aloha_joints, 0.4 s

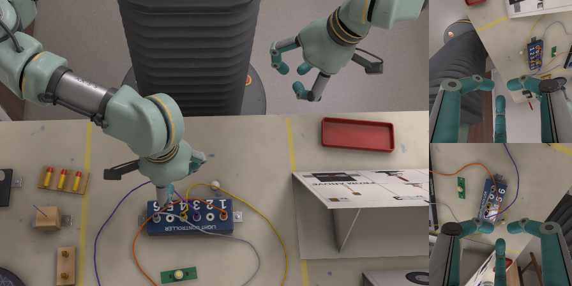R joints 99 17 -97 83 -110 99 46, 546 -36 173, 1 7 -100, -98 19 0, 27, tips 0 -21 133, 18 10 132, -19 11 133. L joints 93 53 -66 120 -105 114 44, 398 184 283, 0 -35 -94, 98 16 -6, 26, tips 0 21 133, 18 -10 133, -18 -10 133. Torso joints 366. Base. Camera 840 8 1055, -38 4 -92, 3 100 3
[1.625, 0.931, -1.144, 2.094, -1.829, 1.986, 0.769, 0.18, 0.000, 0.021, 0.133, 0.018, -0.010, 0.133, -0.018, -0.010, 0.133, 1.731, 0.296, -1.700, 1.449, -1.917, 1.722, 0.801, 0.19, 0.000, -0.021, 0.133, 0.018, 0.010, 0.132, -0.019, 0.011, 0.133, 0.366, 0.000, 0.000, 0.000]

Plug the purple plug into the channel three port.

[1.625, 0.932, -1.145, 2.093, -1.830, 1.987, 0.766, 0.18, 0.000, 0.021, 0.133, 0.018, -0.010, 0.133, -0.018, -0.011, 0.133, 1.782, 0.627, -1.591, 1.834, -1.837, 1.723, 0.860, 0.19, 0.000, -0.021, 0.133, 0.018, 0.010, 0.132, -0.019, 0.011, 0.133, 0.366, 0.000, 0.000, 0.000]
